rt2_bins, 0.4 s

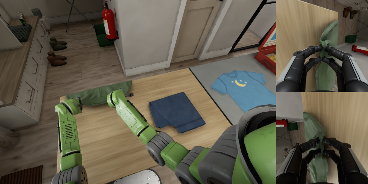R 628 -23 895, 60 -8 -80, -80 -3 -60, 0, tips 18 -9 144, 18 7 143, -18 7 143, -18 -9 144. L 630 260 895, 60 9 -79, 80 -3 60, 0, tips 19 10 145, 18 -6 142, -18 -8 143, -18 8 144. Base. Camera 106 -17 1647, 57 -15 -81, -25 -97 0

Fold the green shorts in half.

0 97 128 122 131 149 127 255 128 128 128 128 128 128 128 128 128 128 128 128 97 128 122 125 148 128 255 128 128 128 128 128 128 128 128 128 128 128 128 128 128 128
